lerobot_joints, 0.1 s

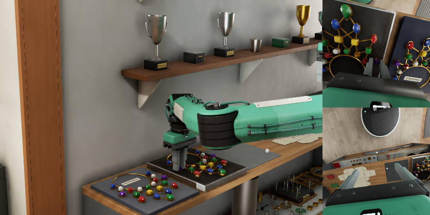R joints 111 41 -82 126 -64 98 -93, 402 -135 313, 0 0 -100, 0 100 0, 110. L joints 78 51 -87 87 83 -83 36, 645 350 39, 0 0 -100, -1 100 0, 20. Torso joints 591. Camera -387 1483 671, 68 -68 -27, -71 -71 2
{"right_j1.pos": 111.2, "right_j2.pos": 41.3, "right_j3.pos": -82.5, "right_j4.pos": 125.7, "right_j5.pos": -64.4, "right_j6.pos": 97.7, "right_j7.pos": -92.8, "right_grip.pos": 100, "left_j1.pos": 78.1, "left_j2.pos": 51.0, "left_j3.pos": -86.8, "left_j4.pos": 86.7, "left_j5.pos": 82.6, "left_j6.pos": -83.2, "left_j7.pos": 36.3, "left_grip.pos": 18, "t1.pos": 590.7}

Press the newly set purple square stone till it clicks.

{"right_j1.pos": 111.2, "right_j2.pos": 41.3, "right_j3.pos": -82.4, "right_j4.pos": 125.7, "right_j5.pos": -64.4, "right_j6.pos": 97.7, "right_j7.pos": -92.8, "right_grip.pos": 100, "left_j1.pos": 78.0, "left_j2.pos": 51.1, "left_j3.pos": -86.8, "left_j4.pos": 86.7, "left_j5.pos": 82.6, "left_j6.pos": -83.2, "left_j7.pos": 36.4, "left_grip.pos": 26, "t1.pos": 590.7}
